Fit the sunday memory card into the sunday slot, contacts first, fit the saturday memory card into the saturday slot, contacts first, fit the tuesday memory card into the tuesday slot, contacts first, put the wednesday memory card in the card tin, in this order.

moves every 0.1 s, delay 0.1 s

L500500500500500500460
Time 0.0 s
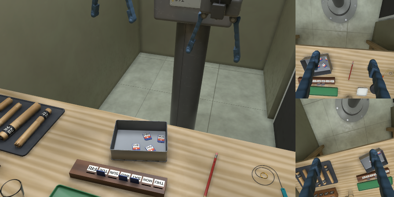C537 R469570455500600500592500461124e402534497 L545585419500600500592500462124e626533408

L495504497500498500460
L487511492499496500460
L476520484499493500500
L466529478499491500460
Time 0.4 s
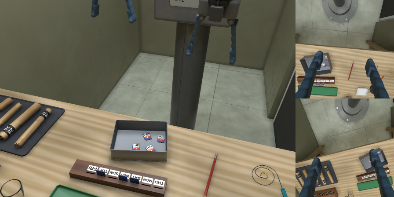C537 R469570455500600500592500461124e402534497 L542587418500600500593500464097e625533408

L459535473498488500460
L455538471498487500460
L454538471497487501474
L454538471497487501500
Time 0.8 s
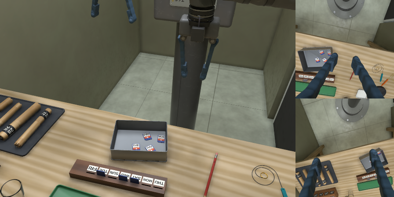C537 R469570455500600500592500461124e402533497 L527600408501600499598499478026e610540405

L454539470497487501500e457527498
L454539470497486501500
L453539470497486501500
L454539470497486501500
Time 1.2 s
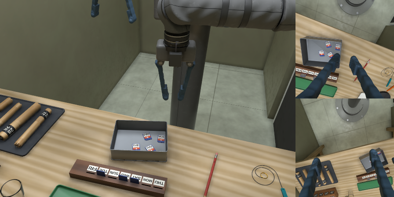C537 R469570455500600500592500461124e402533497 L514611400501600497600498492026e598547404

L454539471497487501500
L455538471497488502500
L458534473497491502500
L462530475497493502500
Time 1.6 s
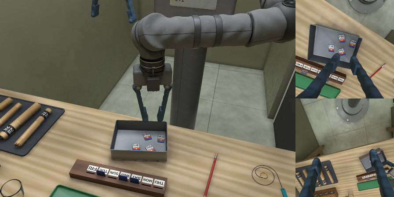C537 R469570455500600500592500461124e402533497 L499623390502600495600499507026e582554407

L469523480
L478517486
L486510491
hold
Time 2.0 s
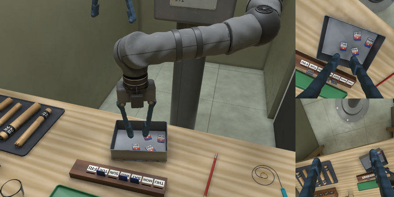C537 R469570455500600500592500461124e402533497 L489631384501600494599500511026e569558411

hold
hold
L500500500500500500500
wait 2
L500508499
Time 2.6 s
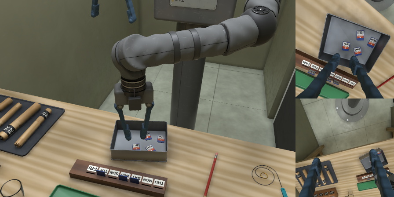C537 R469570455500600500592500461124e402534497 L488632383501600493599500511026e567559412

L500518498e497514504
L500528498
L500533498
L501532499
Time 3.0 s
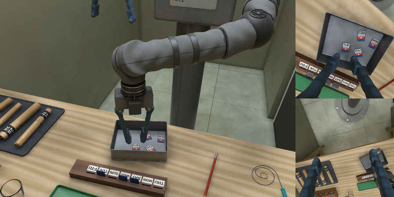C537 R469570455500600500592500461124e402534497 L488638382501600493599500511026e566564413

L501528499
L500520499
L500514500
L500509500
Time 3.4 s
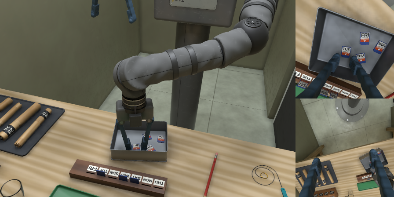C537 R469570455500600500592500461124e402534497 L489646382501600493599500511026e565568415

L500506500
hold
hold
L500503500500500500490
hold
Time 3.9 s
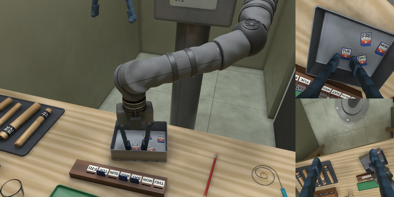C537 R469570455500600500592500461124e402534497 L489648382501600493599500511026e565569415

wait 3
L500502500500500500496
hold
hold
L500493500
R500501498500501500460 L500484500
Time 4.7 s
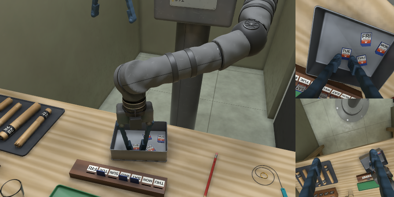C537 R469570455500600500592500461124e402534497 L489648382501600493599500511018e565569415

R502508488499505499460 L500471500
R505516476499511498460 L500463500501500500500
R508526461498517497500 L501463500505498504500
R510533450498522496500 L503466501511496508500e520493491
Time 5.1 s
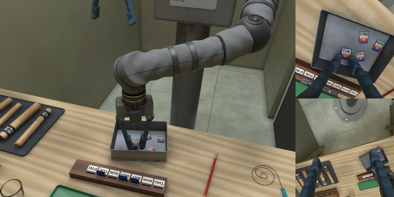C537 R470573450501600500589499455119e403537493 L488639382500600493599500511018e567563413

R511537443497525496460 L506475501520491517500
R511539440496527495460 L508482502528487524500
R512540440496528495460 L510487502533483530500
R512540440497528494460e519538473 L511488501535479532500
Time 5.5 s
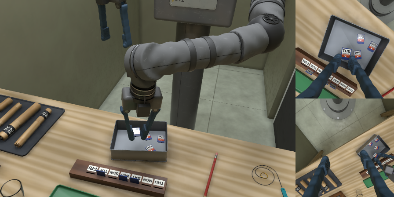C537 R473585432506600497573494432058e408546483 L490631383481597515596515523018e580568410

R512540439497527494466e521539473 L512488501535476533500
R511540439497527494500e523538474 L512488499535473532500
R511540440498527494500e525536475 L512489498534470531500
R511539440498527493500e527535476 L513488497534468529500
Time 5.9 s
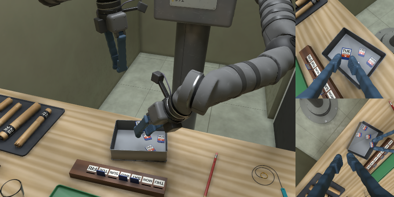C537 R477598413510599492548488413012e416558474 L494627383442572538576531556018e597585413

R512539439498527493500e530534477 L513489496533466527500
R512539439498527493500e532533477 L514488496532465526500
R512540439499527493500e536532477 L514489495531465524500
R511540440499527492500e536525477 L515490494529466522500
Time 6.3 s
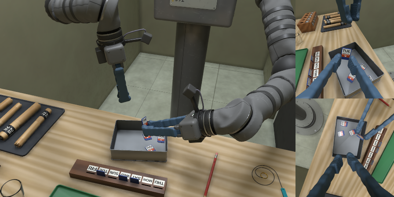C537 R481611393515598488519485403012e427569466 L498623382412537530540522589018e612606428

R511540440499527492500e537519477 L513492494523472517500
R511538440499526492500e541516477 L511494496517479513500
R511536441499523493500e545512475 L506496498510487508500
R511533444499519494500e547504474
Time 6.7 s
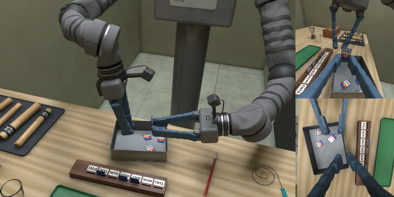C537 R485624373520597484488486402012e440574458 L502620381401515508508503600017e617619443

R510528448499513497500e548496473
R508523454
R506516464498503500500
R504510475
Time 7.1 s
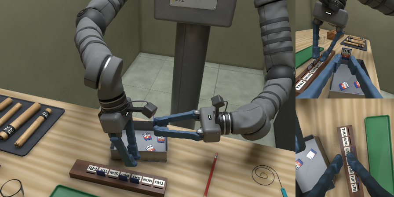C537 R488633358522596482474488404012e453573451 L502620381401512504505500600017e617620444

R502505485
hold
hold
hold
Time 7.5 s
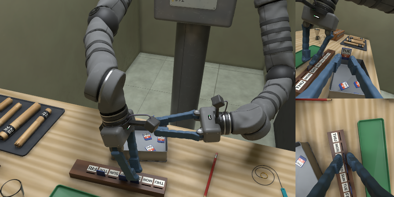C537 R489636352522596481473487405012e462570447 L502620381401512505505500600017e617620444

hold
hold
R500504500
R500508500
R500514500
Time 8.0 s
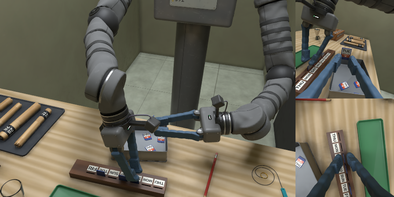C537 R489636352521596480473486405012e462571447 L502620381401512505505500600017e617620444

R500516500
R500514500
R500510500
R500506500
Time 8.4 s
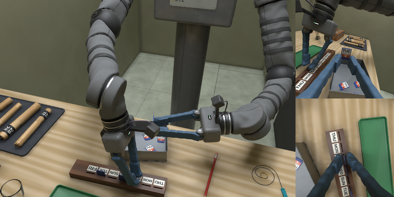C537 R489640352522596480473486405012e463572447 L502620381401512505505500600017e617620444

hold
hold
hold
R500500500500500500488
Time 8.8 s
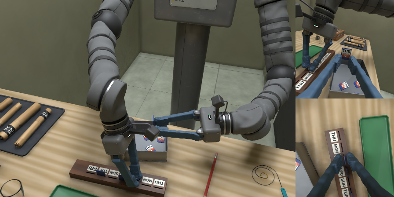C537 R489642352521596480473486405012e464573447 L502620381401512505505500600017e617620444

hold
hold
hold
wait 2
R500498500
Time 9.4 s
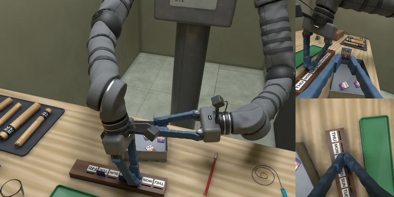C537 R489642352522596480473486405001e464573447 L502620381401512505505500600017e617620444

R500496500500499500500
R500491501
R500487501500498500500
R500481501
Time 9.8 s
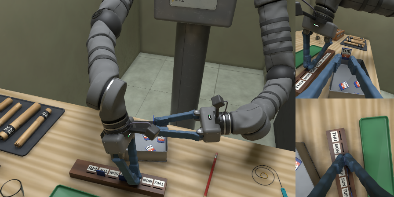C537 R489641352522596480474486404001e463572447 L502620381401512505505500600017e617620444

R500477501
R495476502
R488479504501499499500
R478485506
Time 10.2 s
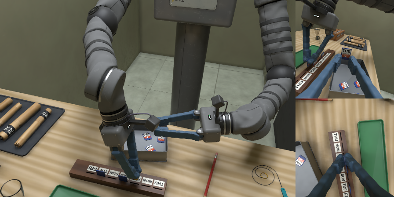C537 R488633352522596481475486404001e459569447 L502620381401512505505500600017e617620444

R467492508502499498500
R465499509
R468507508501499498500
R477513506501499499500
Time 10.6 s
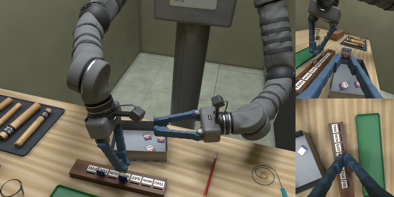C537 R480630354523596482476488404001e454568449 L502620381401512505505500600017e617620444

R488518504
R494518501
R499516501
R500511500
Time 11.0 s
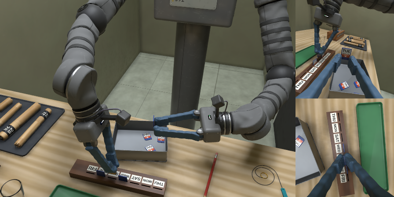C537 R474635356524595483477489403001e452570450 L502620381401512505505500600017e617620444

hold
hold
hold
hold
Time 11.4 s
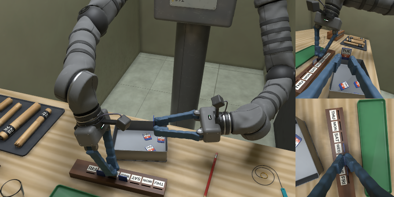C537 R474638356524596483477489403001e453571450 L502620381401512505505500600017e617620444

R500501499
R500503499500501500500
hold
R500503501
hold
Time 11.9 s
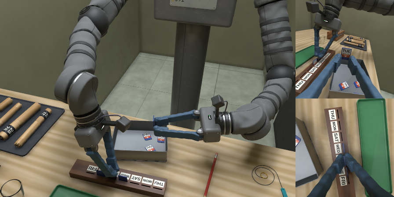C537 R474639356524596483476489404001e453571450 L502620381401512505505500600017e617620444

R499501499
R500501499
R500501501
R501501503
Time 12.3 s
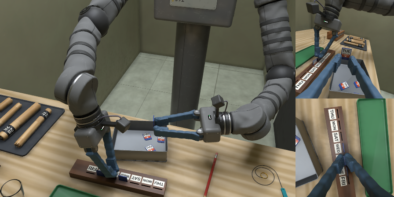C537 R474639356524596483476489404001e453571450 L502620381401512505505500600017e617620444

hold
R500501501
R499501498
R498502498
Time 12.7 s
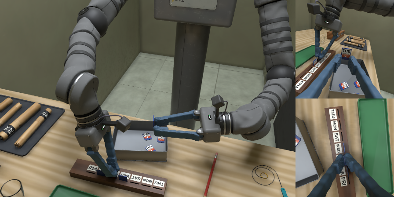C537 R474640356524596483476489404001e453572451 L502620381401512505505500600017e617620444

R498503499
R498504500
R499506500500501500500
R499507499
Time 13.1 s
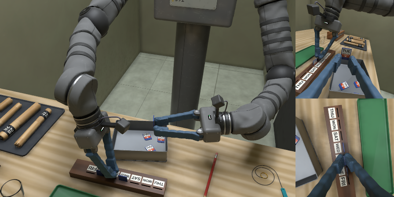C537 R473641356524596483475489404001e453572450 L502620381401512505505500600017e617620444

R500508499500501500500
R500507499500501500500
hold
hold
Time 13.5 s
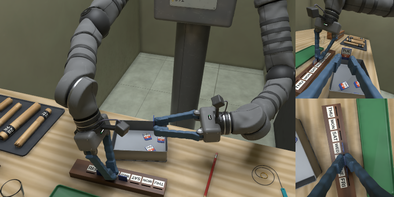C537 R473642356524595483474489404001e454572450 L502620381401512505505500600017e617620444

hold
R500502500500500500510
R500500500500500500506
R500496500
R500491500
R498484500
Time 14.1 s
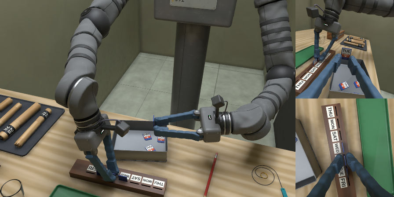C537 R473642356524596483474489404012e454572450 L502620381401512505505500600017e617620444

R496481501e493496502
R489483502
R483489504501501500500
R479496504501501501500
